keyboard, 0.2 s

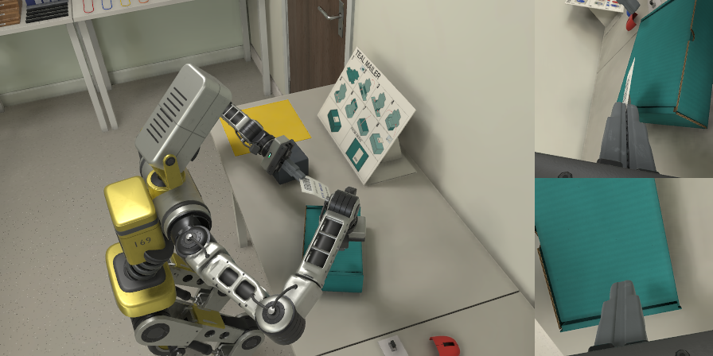R 128 1051 882, 3 97 26, 99 -1 -10, 0. L 34 1027 1128, 67 31 -68, -46 89 -4, 0. Base. Camera 1187, -4 67 74, 100 6 0

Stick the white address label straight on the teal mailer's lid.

L> d16 s40 e3
